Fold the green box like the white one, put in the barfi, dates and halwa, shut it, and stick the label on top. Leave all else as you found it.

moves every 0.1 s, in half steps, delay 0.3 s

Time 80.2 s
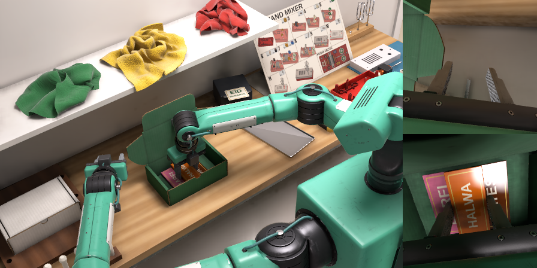C541 R468800542492599511583500556052e565742549 L416765530494536593400501493055e431740387

hold
R503486497
R504466499
R508444501500502503500e501480504
R517422504500506503500e509472511
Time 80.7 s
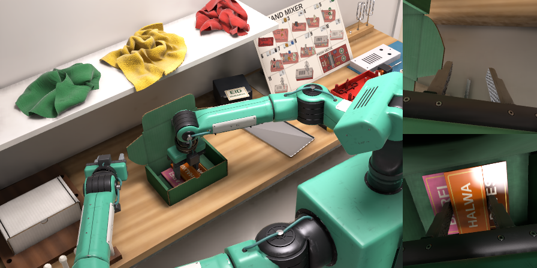C541 R468798542492599511583500556058e565742549 L416765530494536593400501493055e431740387

R529420507501516507500
R544436512500530513500
R555458516497546518500
R561472522497562524500
R562482524498570528500
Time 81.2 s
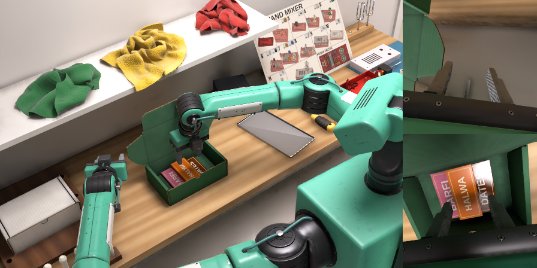C541 R475781544487598513591507541058e572735556 L416765530494536593400501493055e431740387

R565486524496572529500
R562486524495572531500
R553484526493572532500
R545484525490570535500e556528523 Le498500504
R538486526488568539500
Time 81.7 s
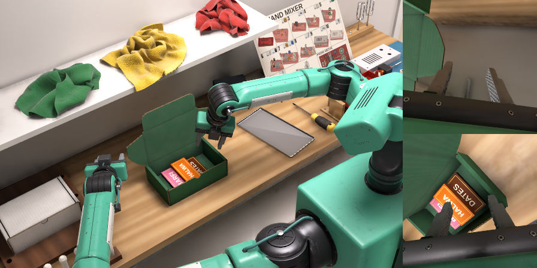C541 R491777551472593523592533478058e592735568 L416765530494536593400501493055e431740387

R530486530485566541500
R527484529485564541500
R526482531485564541500
R524484529485564544500
R523486533483560545500
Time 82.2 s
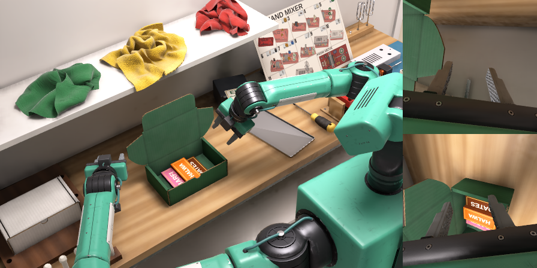C541 R499773559457584534544553428058e607743574 L416765530494536593400501493055e431740387

R519486539480552548500
R512488545477542553500
R504488551475532560500
R498490559472524566500
R493490563473518570500
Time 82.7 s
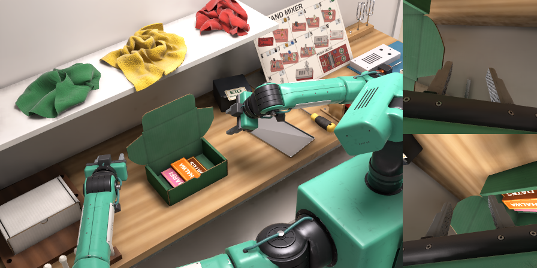C541 R503769569441568544481541411058e619755575 L416765530494536593400501493055e431740387

R494490558476514565500
R496492545482510550500
R499494527489506530500
R501496510
R501496502500502503500
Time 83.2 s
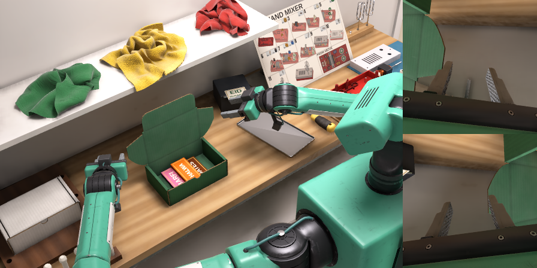C541 R501767584418539541456502410058e634776570 L416765530494536593400501493055e431740387

hold
hold
R484500509499498498488 L506498513499502498491
R462502517496496498500 L508500528497502497500
R451502510 L514500538
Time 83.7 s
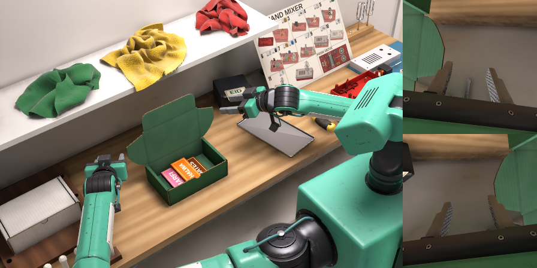C541 R501767585417537542455500411058e634778569 L416765530494536593400501493055e431740387

R456500495 L525500536500502500500
R481496477500492500500 L533496511501508502500
R504496465500484500500 L535496486500516500500
R505496454501474502500e522484508 L544496481500526500500
R494496450501466502500 L551496489500534500500
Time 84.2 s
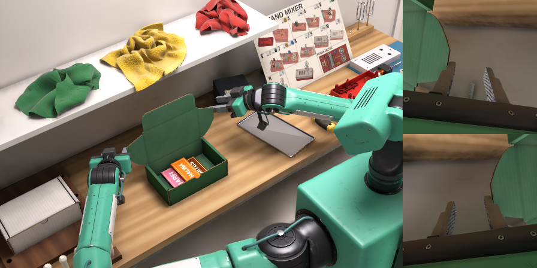C541 R492767585416539537459498409045e626777569 L420766537499537593400502498045e430741393

R485498455498460501500 L550496500502540499500
R482500463498460501500 L546498508502542499500
R480498473498460501500 L540498513502540499500
R478498477500460500500 L536496514502540499500
R477498482500460500500 L530496517502540499500
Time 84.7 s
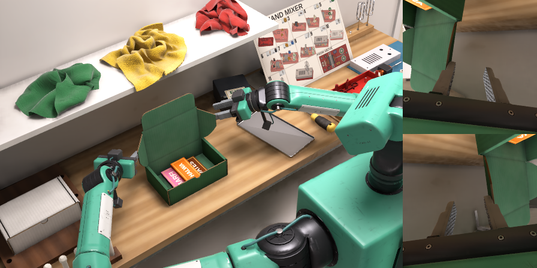C541 R489767574408538508491498400045e630771572 L431766535529537588405502530046e430744394

R477498485498460501500 L527498519502540499500
R478498487498462501500 L525498518500540500500
R480500483501462502500 L526498515500540500500
R485498476501462502500 L529498507500538500500
R490498469500462500500 L534496500500536500500
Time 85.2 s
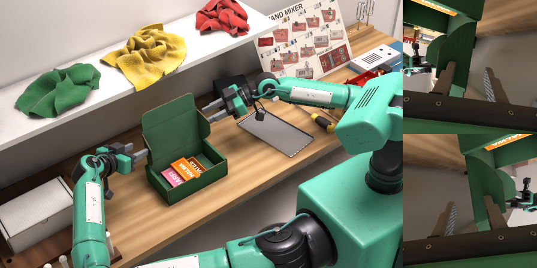C541 R482767570411538474527498404045e623767573 L438765540559536572422502563046e428750408

R490498469500466500500 L534496500501534502500
R487498472501472502500 L531498505501528502500e504502554
R487502472507484505500 L534502506507516505500e502500527
R490506469513494510500 L538504502513506510500
R500506469522500513500 L535506492520504514500
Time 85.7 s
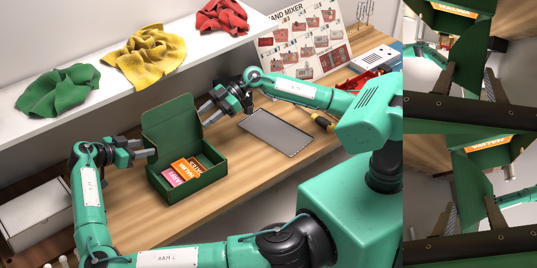C541 R478767563422537449555500417046e610769569 L445766541578536552445500583046e429753422

R508506472527502516500 L527506485525506518500
R513508478528500518500 L520508483527506519500
R513510481527500519500 L517510483528508521500
R513512481527500519500 L514512483528508521500
R514514483528500518500 L516512484527508519500
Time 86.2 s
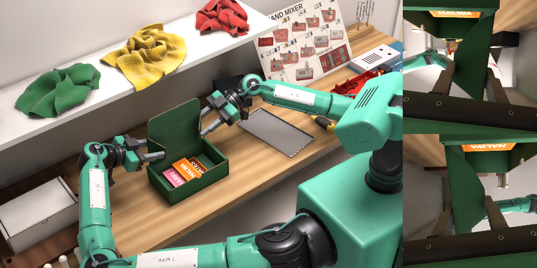C541 R479769557418536456554525420046e613773569 L452768538575536556451474583047e429755417

R514516483528500518500 L516514484525506521500
R514516483528500518500 L516516484526506522500
R513518484528500518500 L514516486526506522500
R511518485527500519500 L514516488525506523500
R510520487527500519500 L514518488525506523500
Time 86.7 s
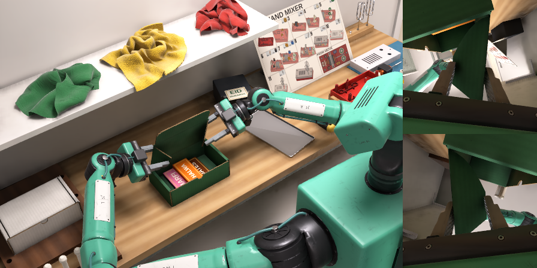C541 R482774552412531465547555430046e621779568 L455772534571536561464445575046e430757409

R508518488525500518500 L512516490522506520500
R506512492517500511500 L508510494513504512500
hold
hold
hold
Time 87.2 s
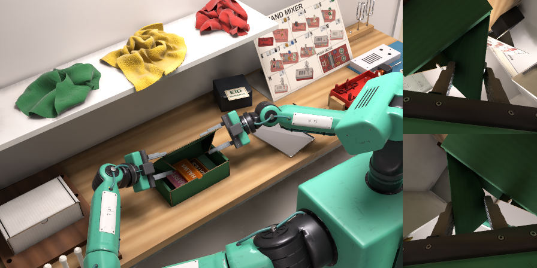C541 R483778550408525471537574444046e626785565 L457776532568536564477427565046e430759404

hold
hold
hold
L501498502
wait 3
R509492498495500497508 L508484509500498500463
R520486502491500492500 L510472518499498498500e495490522
R547478515496500495500 L510476515
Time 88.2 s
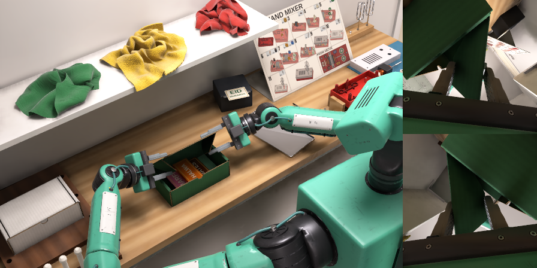C541 R483778550408525471538573444046e626785565 L456776532568536564477427565046e430760404

R568470531503502500500
R558454535509508498500
R532440528512516490500
R510432521511520483500
R499430514512524480500
